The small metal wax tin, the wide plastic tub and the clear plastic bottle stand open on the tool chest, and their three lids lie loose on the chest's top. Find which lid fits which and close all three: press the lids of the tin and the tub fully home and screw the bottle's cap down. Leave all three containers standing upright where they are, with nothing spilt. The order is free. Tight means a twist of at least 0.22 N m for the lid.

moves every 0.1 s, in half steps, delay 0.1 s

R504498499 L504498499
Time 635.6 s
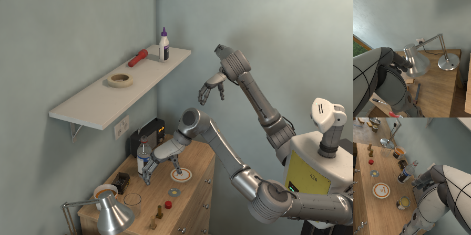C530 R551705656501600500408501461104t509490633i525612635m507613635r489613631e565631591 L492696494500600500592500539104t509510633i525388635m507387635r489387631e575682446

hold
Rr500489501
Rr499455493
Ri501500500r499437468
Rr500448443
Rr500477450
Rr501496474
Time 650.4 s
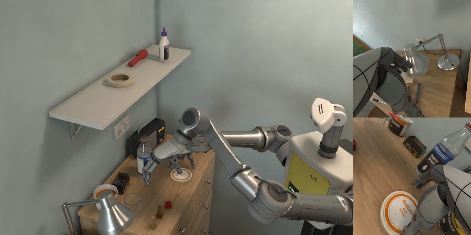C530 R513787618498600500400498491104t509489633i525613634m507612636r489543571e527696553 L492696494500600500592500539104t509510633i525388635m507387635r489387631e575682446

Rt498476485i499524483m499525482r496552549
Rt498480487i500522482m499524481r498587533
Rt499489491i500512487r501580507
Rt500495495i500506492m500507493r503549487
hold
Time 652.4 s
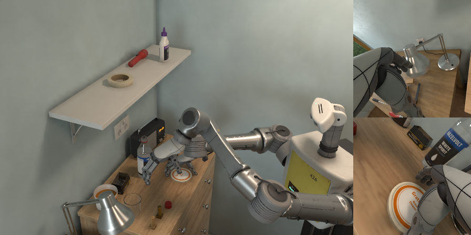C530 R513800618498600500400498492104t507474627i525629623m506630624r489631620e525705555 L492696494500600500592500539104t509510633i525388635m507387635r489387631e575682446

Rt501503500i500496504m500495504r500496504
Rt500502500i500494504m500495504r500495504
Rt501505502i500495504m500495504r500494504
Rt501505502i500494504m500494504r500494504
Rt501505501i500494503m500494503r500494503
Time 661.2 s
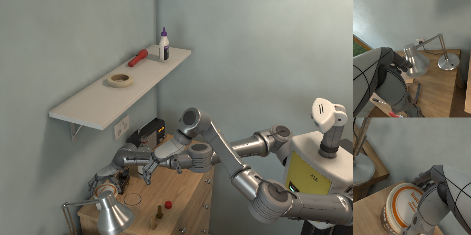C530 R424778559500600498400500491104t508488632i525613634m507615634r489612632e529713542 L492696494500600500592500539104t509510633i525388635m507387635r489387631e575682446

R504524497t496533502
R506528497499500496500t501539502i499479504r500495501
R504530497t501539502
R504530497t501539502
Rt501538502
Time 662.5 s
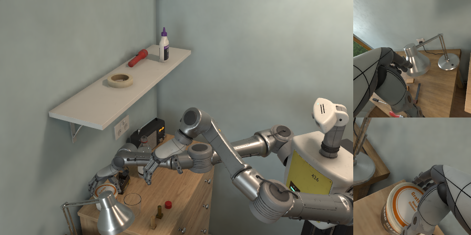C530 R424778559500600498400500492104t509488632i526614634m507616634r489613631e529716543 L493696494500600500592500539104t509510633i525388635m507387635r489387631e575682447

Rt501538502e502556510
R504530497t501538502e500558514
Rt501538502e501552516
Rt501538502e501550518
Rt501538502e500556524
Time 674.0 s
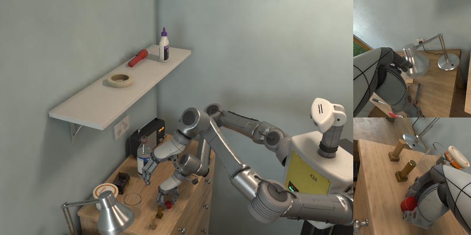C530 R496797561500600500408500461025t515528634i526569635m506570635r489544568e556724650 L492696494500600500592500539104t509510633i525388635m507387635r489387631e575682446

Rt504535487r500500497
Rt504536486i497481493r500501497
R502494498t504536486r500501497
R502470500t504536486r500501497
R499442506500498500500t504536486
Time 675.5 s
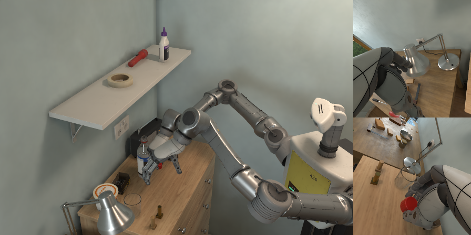C530 R483753585499600500434499424025t515528634i526569636m508570635r489547560e569692657 L492696494500600500592500539104t509510633i525388635m507387635r489387631e575682446

R469418560502468500500t504535486
R466426566502466500500t504535486
R462446575502466498500t504535487
R459466582502466498500t504535487e448518466
R458484580502470498500t504535487
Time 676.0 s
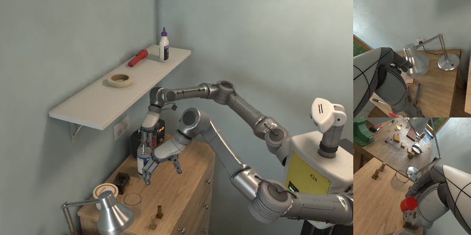C530 R474736601499600500457499410025t515528634i526569636m508570635r489547560e565692654 L492696494500600500592500539104t509510633i525388635m507387635r489387631e575682446

R461494573502474500500t504535486
R469500560502480500500t504535486
R504498499500500500500t504535487
R506498497500500500500t504535487
Rt504535487
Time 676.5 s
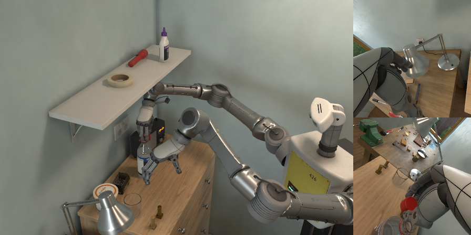C530 R468734612500600498470498405025t515528634i526569636m508570635r489547560e559694650 L492696494500600500592500539104t509510633i525388635m507387635r489387631e575682446

Rt504535487
Rt504535487
R506498497502502500500t504535487
R506498497502514500500t504535487
R505498495502526500500t505535486
R506500499502536500500t505535486
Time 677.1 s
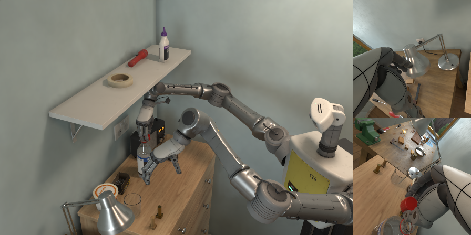C530 R468734612500600499464499407025t515528634i526569636m508570635r489547560e560693651 L492696494500600500592500539104t509510633i525388635m507387635r489387631e575682446

R503500504500538500500t505535487
R498500511500540500500t505535487
R494500515500540502500t505535486
R493498519502540502500t505535486
R493498519502538500500t505535486
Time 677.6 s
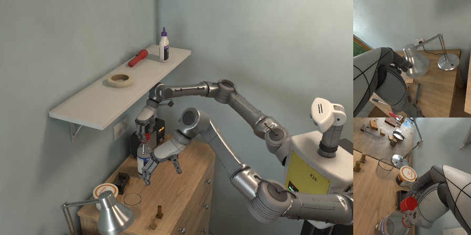C530 R467734614500600500434500425025t515528634i526569636m508570635r489547560e566690655 L492696494500600500592500539104t509510633i525388635m507387635r489387631e575682446

R493496521500538500500t505535486
R493496521500534502500t505535486
R495498517502526502500t505535486
R496498513502516502500t505535486
Rt505535486
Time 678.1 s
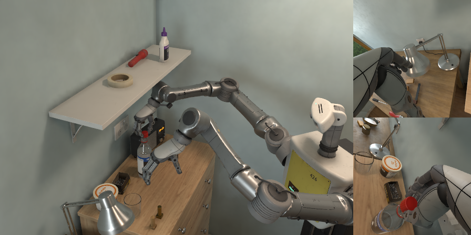C530 R464734619500600500415500447025t515528634i526569636m508570635r489547560e570689657 L492696494500600500592500539104t509510633i525388635m507387635r489387631e575682446

R502498502t505535486
Rt505535486
Rt505535486
Rt505535486
Rt505535486
Rt505535486
R502500498498500500500t505535486
R500502498t505535486
R502504498t505535486
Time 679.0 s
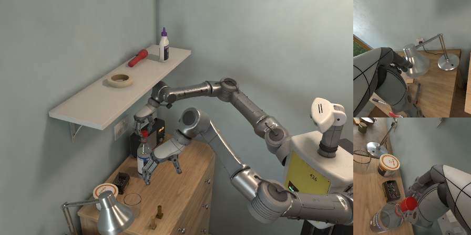C530 R464735620500600500414500449025t515528634i526569636m508570635r489547560e570689657 L492696494500600500592500539104t509510633i525388635m507387635r489387631e575682446

R504506497t505535486
R504506499t505535486
R504506499t505535486m498482491
R504506497t505535486
R504506497t506535486
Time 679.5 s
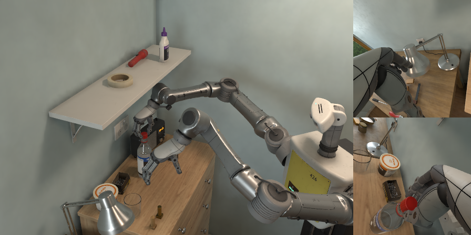C530 R463737620500600500414500449025t515528634i526569636m507570635r489547560e570689657 L492696494500600500592500539104t509510633i525388635m507387635r489387631e575682446

R504508497t506535487
R504508499t505535486
R504510499t505535486
R504508499t505535486m500483492
R504508497t505535486
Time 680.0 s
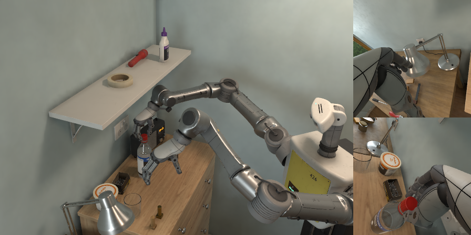C530 R463739620500600500414500449025t515528634i526569636m506569635r489547560e570690657 L492696494500600500592500539104t509510633i525388635m507387635r489387631e575682446

R504506497t505535486
R504498499t505536486
Rt505535487
Rt505535487
Rt505535487
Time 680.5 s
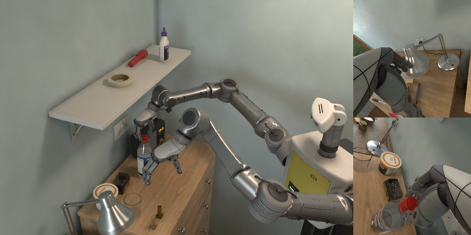C530 R463740620500600500414500449025t515528634i526569636m507570635r489547560e570690657 L492696494500600500592500539104t509510633i525388635m507387635r489387631e575682446

Rt505535486
Rt505535486
Rt505535487
R504500499500510498500t505535487
R504504499500526498500t505535487
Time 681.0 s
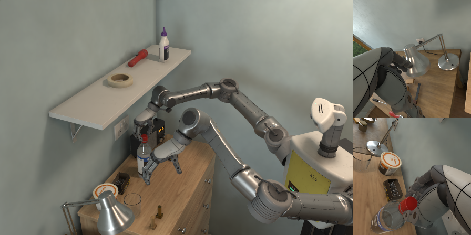C530 R463740620500600500414500449025t515528634i526569635m507570635r489547560e570690657 L492696494500600500592500539104t509510633i525388635m507387635r489387631e575682446

R504508499500536500500t505535486
R504512499500540500500t505536486
R504512499500558500500t505536486
R504512499502582498500t505535487
R504512499502598498500t505535487
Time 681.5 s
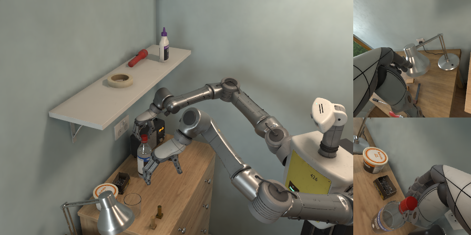C530 R463740620500600499403500474025t515528634i526569635m507570635r489547560e572689658 L492696494500600500592500539104t509510633i525388635m507387635r489387631e575682446

R504512499502604500500t505535487
R504512499502606500500t505535487
R504512499502606498500t505535487
R504512497502606498500t505535487e417534438
R506510497502606498500t506535487m499483493e416534431
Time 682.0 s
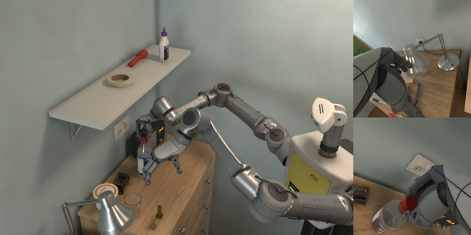C530 R463741621499600499425501566025t515528634i526569635m507570635r489547560e560696652 L492696494500600500592500539104t509510633i525388635m507387635r489387631e575682446

R505510495502604498500t504535486e421522424
R505512495501604496500t504535486e428498417
R505512495503602495500t504535486e437464409
R505512495503598495500t504535486e446442403
R503508495502574498500t504536486e459452420
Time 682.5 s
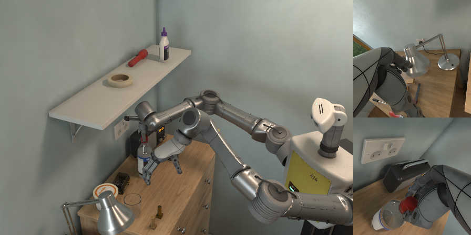C530 R464741620499600499510501600025t515528633i526568635m507570634r489547560e543695634 L492696494500600500592500539104t509510633i525388635m507387635r489387631e575682446

R502508498500538498500t504536487e478478453
Rt504536487
R506508501500502500500t504536487
R506508497t504536487
Rt504536486
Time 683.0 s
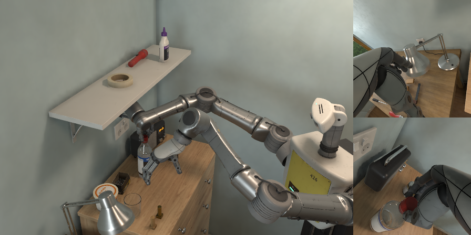C530 R464741620500600500543501590025t515528634i526568635m507569634r489547560e539688624 L492696494500600500592500539104t509510633i525388635m507387635r489387631e575682446

R501508496t504536486
Rt504536486
R502506498t502522494i498489497m499490497
R504500499t500504499i500498499m500498499
R504496497t500499500i500501500m500501500
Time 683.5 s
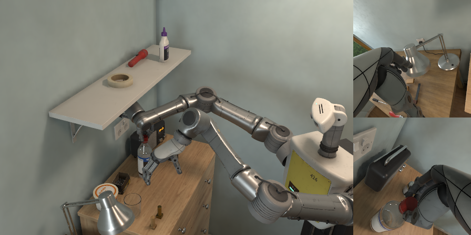C530 R464741620500600500543500590025t515527634i526568635m507570635r489547560e538688624 L492696494500600500592500539104t509510633i525388635m507387635r489387631e575682446

R504496497e492494487
R504492497t500499500e493488485
R506486497i500501500m500501500e496488487
R506482497500486500500t500497500i500504500m500504500e505480495
R504488501500448500500t499495500i499510500m500509500r500498504e524470522
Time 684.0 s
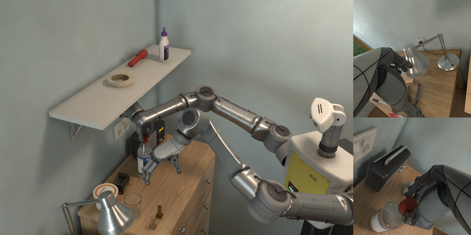C530 R464740620500600499543501591030t514525634i527571636m507572635r489547560e539685623 L492696494500600500592500539104t509510633i525388635m507387635r489387631e575682446

R504494501500416500500i499511499m500508500r500499505
R506498501500404502500t500498500i499507499r500499506
R504498501498402502500i500501500m500501500r500499506
R502498500498402500500t500501500r500499505
R502498498498402500500r500499504
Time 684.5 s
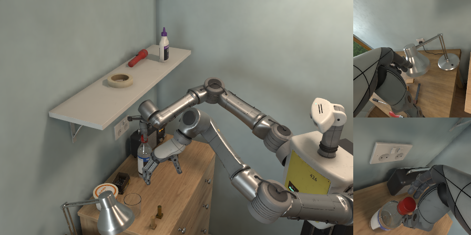C530 R464739620500600500475500597045t514520634i526582635m507581635r489545567e551681637 L492696494500600500592500539104t509510633i525388635m507387635r489387631e575682446

R502498498498402502500i500499500r500499502
R502496498498402502500
R502496500498402502500
R504496499496402503500
R504496499496400503500
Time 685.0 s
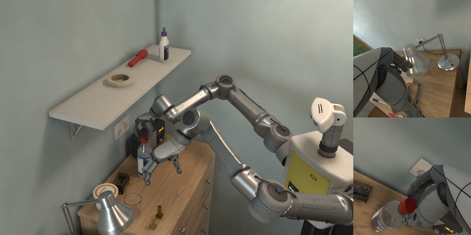C530 R463739620501600501413501550043t514521634i526580635m507581635r489544571e566683652 L492696494500600500592500539104t509510633i525388635m507387635r489387631e575682446

R502496500496402503500
R500496500496406503500
R500494500498406502500
R502496498498406500500e461494472
R503494495496414501500
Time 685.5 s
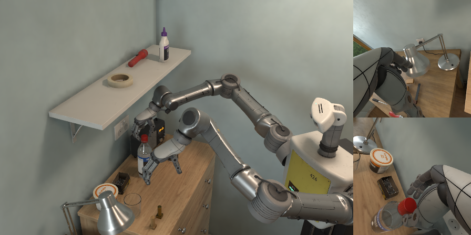C530 R463739620501600501410501457043t514521634i526580635m507581635r489543571e571683655 L492696494500600500592500539104t509510633i525388635m507387635r489387631e575682446

R501490492496448503500
R503494495498480500500
hold
hold
hold
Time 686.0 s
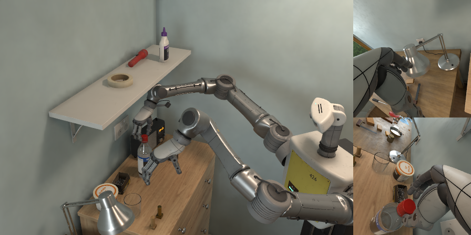C530 R463739620500600500435500424043t514521634i526580635m507581635r489543571e565683651 L492696494500600500592500539104t509510633i525388635m507387635r489387631e575682446

Rt500499500
R502500500t500503500i500496500m500497500
R504502501t501504500i500495500m500496500
R504500501i500495500m500496500
Rt501503500i500495500m500496500
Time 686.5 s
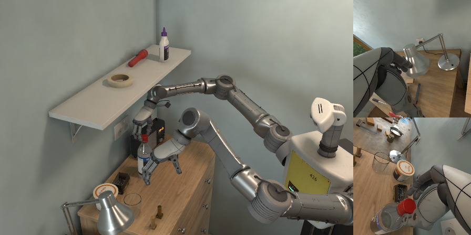C530 R463739620500600500434500424038t514523634i526577635m507578635r489543571e565683651 L492696494500600500592500539104t509510633i525388635m507387635r489387631e575682446

Rt500503500i500495500m500496500
R504498497500504500500t500499500i500495500m500496500
R504504499500516500500i500495500m500496500
R504510499502530500500i500495500m500496500
R504514499502536500500i500501500m500496500
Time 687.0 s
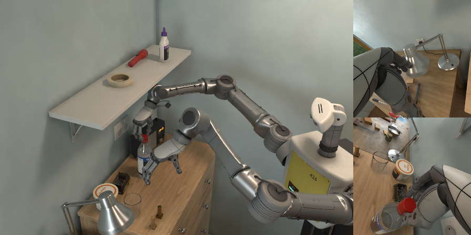C530 R463739620501600499431500428031t514524634i526570635m507572635r489543571e566683652 L492696494500600500592500539104t509510633i525388635m507387635r489387631e575682446

R504514499500538502500m500496500
R504516501500538502500t500502500i499498500m499500500
R504516501500538502500t501515498i498490498m499494498r500500499
R504516499500538500500t503528492i498484495m499488494r500500497
R506516497500542500500t504536488i497480493m500484493
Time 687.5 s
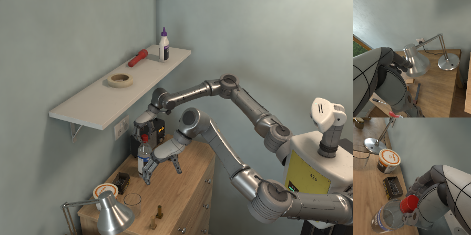C530 R463744621500600500411500455028t514525634i526569636m506569635r489543571e570683655 L492696494500600500592500539104t509510633i525388635m507387635r489387631e575682446

R506514497500558500500t503534488r500500497
R504508499500574500500t503532488i496480493m499486494r500500497
R504508499502584500500t503532488m499486494r500500497
R502508500502586500500t503532488r500500497
R502508502502588500500t502532488r500501497e454494467
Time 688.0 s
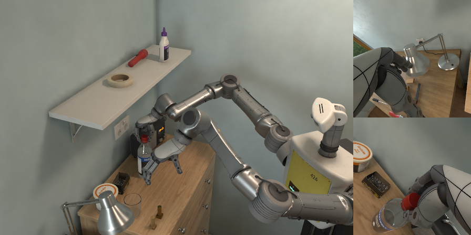C530 R464745620500600499400500510021t515529633i525567635m506566634r489544566e571684656 L492696494500600500592500539104t509510633i525388635m507387635r489387631e575682446

R504508501502586498500t502532488i497479492r500501497e447494460
R506506501502574498500t502532488r500501497e447496458
R506506499501562496500t502532488r500501498
R504506499501558496500t502532488
R506506499501556496500t502532488r500502499
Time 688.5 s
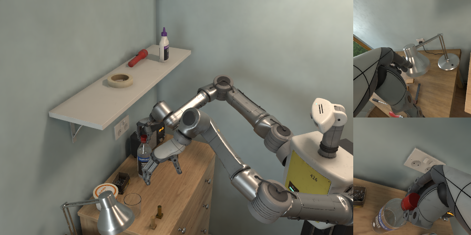C530 R464745621499600499430500571021t515529633i526567635m507566634r489545561e561683648 L492696494500600500592500539104t509510633i525388635m507387635r489387631e575682446

R506506499502556498500t502532488
R506506499502556498500t501532488
R504506497499556496500t501532488
R504506497499554496500t501532488
R506506499499554496500t501532488
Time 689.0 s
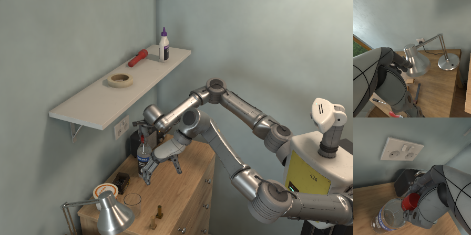C530 R464745621498600499473500596021t515529633i526567635m507566634r489547560e551683639 L492696494500600500592500539104t509510633i525388635m507387635r489387631e575682446

R506506499499552496500t501532488e459502450
R506506497499534496500t501532488
Rt501532488
R506506497500502498500t501532488
Rt501532488
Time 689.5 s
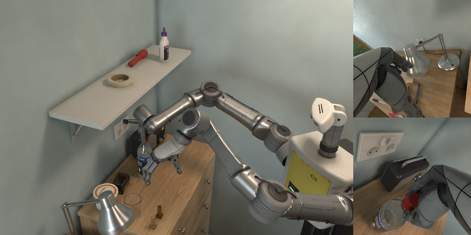C530 R464745621500600500507500600021t515529633i526567635m507566634r489547560e545683631 L492696494500600500592500539104t509510633i525388635m507387635r489387631e575682446

Rt500525492i497485495m500489496
R504502497t500508498i499495499m500496499
R504500497t500499500i500501500m500501500
hold
Rm500501500
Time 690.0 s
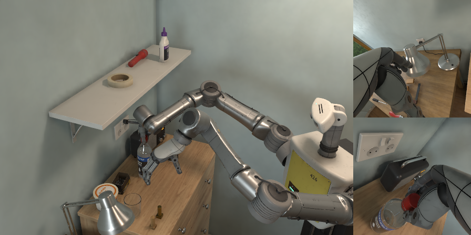C530 R464745621500600500507500600023t515528633i526568636m507566635r489547560e544683631 L492696494500600500592500539104t509510633i525388635m507387635r489387631e575682446

Rt500499500i500501500m500501500
R504496497t500498500i500503500m500503500
R504492497500492500500t499494500i499509499m500509500r500499503
R504486499500484500500t499492500i499512499m500512500r500497506
R504480499500474500500t499492501i500511500m500511501r500497507
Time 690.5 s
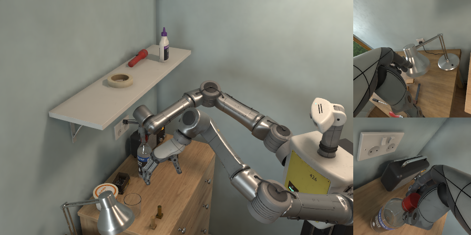C530 R464745621500600500506500600028t515526633i526571636m507570634r489547560e545683631 L492696494500600500592500539104t509510633i525388635m507387635r489387631e575682446

R504478499500468500500t499496501r500498507
R504480499498470500500t500499500i500502500
R504484499498476500500t500501500m500501500r500500503
R504490499500486500500
hold
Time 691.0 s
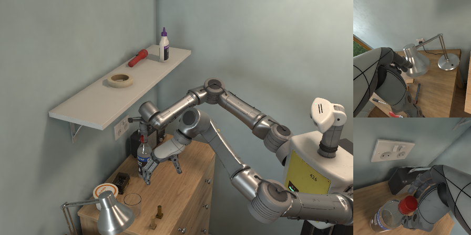C530 R464741621500600499483501598049t513518634i526583635m507582635r489543570e550681637 L492696494500600500592500539104t509510633i525388635m507387635r489387631e575682446

hold
R502498498t500502500i500499500m500498500
R502496498t501505500i500496500m500495500
R502496500
Rt501504500i500496500m500495500
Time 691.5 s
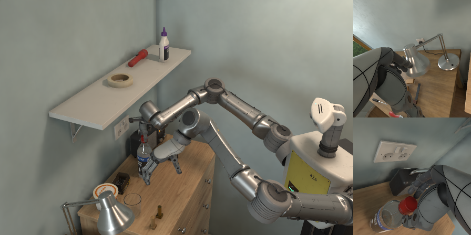C530 R464740621501600500478500598045t514520634i526582635m507581635r489543571e550681637 L492696494500600500592500539104t509510633i525388635m507387635r489387631e575682446

Rt501504500i500496500m500495500
Rm500495500
Rt501504500i500496500m500495500
Rt500499500i500496500m500495500
Rm500495500
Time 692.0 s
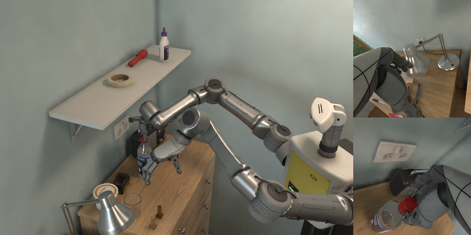C530 R463740621501600500479500598032t514525634i525576635m507573635r489543571e550681637 L492696494500600500592500539104t509510633i525388635m507387635r489387631e575682446

Ri500496501m500500499
hold
Ri500495500m500501500
Ri500493499
Rt501507499i500495499m500498500
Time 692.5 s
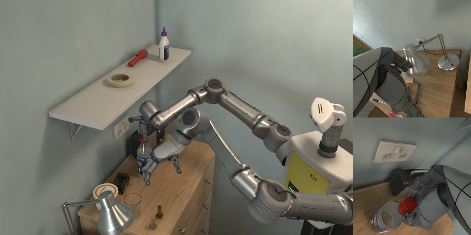C530 R463740621501600500479500598031t514524634i526571636m507572635r489543571e550681637 L492696494500600500592500539104t509510633i525388635m507387635r489387631e575682446

Rt501517496i499493497m500494497r500500497
Rt502519496i498493497m500493497
Rt501518495i498490496m500493497r500500497
R504496497t502521494i498487496m499492497r500500497
Rt502524493i498486496m499490496r500500497
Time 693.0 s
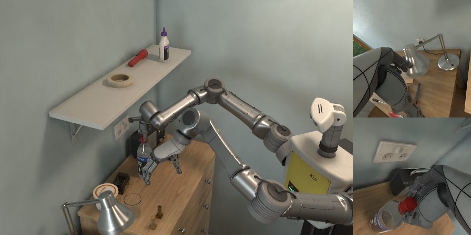C530 R463740621501600500479500598027t515527634i526570635m507570634r489544568e550681637 L492696494500600500592500539104t509510633i525388635m507387635r489387631e575682446

Rt502524493r500500497
R504494497t502523493r500501497
Rt501523493r500501497
Rt501523493r500501497
Rt501523493i498485495r500501498
